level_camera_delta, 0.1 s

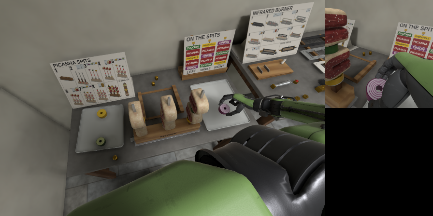R 324 643 363, -50 86 -7, -39 -16 91, 48, tips 15 16 124, 23 77 125, 6 79 125, -11 43 56. Base. Camera 834, 0 87 50, 100 0 0

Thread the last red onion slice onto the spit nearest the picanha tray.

R499500500500500500486t500508499i500497500m500495499r500500500 B458502433
